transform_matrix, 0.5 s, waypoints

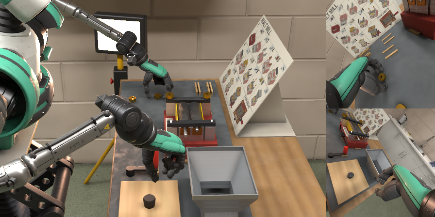R 414 -270 203, 0 0 -100, 82 57 0, 18, tips 15 31 124, 23 63 125, 6 64 125, -10 40 66, -21 39 60. L 422 435 29, -1 -1 -100, -100 0 1, 40, tips 15 -19 125, 24 -74 126, 6 -75 125, -10 -40 66, -21 -39 60. Base. Camera 385 -1152 858, 3 87 -49, 100 -4 0
right matrix: -0.567 0.824 -0.003 0.414 0.824 0.567 0.001 -0.270 0.002 -0.002 -1.000 0.203; gripper: 0.018; thumb: 0.015 0.031 0.124; index: 0.023 0.063 0.125; middle: 0.006 0.064 0.125; ring: -0.010 0.040 0.066; little: -0.021 0.039 0.060
left matrix: 0.004 -1.000 -0.007 0.422 -1.000 -0.004 -0.007 0.435 0.007 0.007 -1.000 0.029; gripper: 0.040; thumb: 0.015 -0.019 0.125; index: 0.024 -0.074 0.126; middle: 0.006 -0.075 0.125; ring: -0.010 -0.040 0.066; little: -0.021 -0.039 0.060
base: 0.000 0.000 0.000

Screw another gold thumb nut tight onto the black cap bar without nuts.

right matrix: -0.567 0.824 -0.003 0.415 0.824 0.567 0.001 -0.270 0.003 -0.002 -1.000 0.203; little: -0.022 0.039 0.060
left matrix: 0.004 -1.000 -0.007 0.421 -1.000 -0.004 -0.006 0.435 0.006 0.007 -1.000 0.029; gripper: 0.020; thumb: 0.015 -0.030 0.125; index: 0.024 -0.063 0.126; middle: 0.006 -0.065 0.125
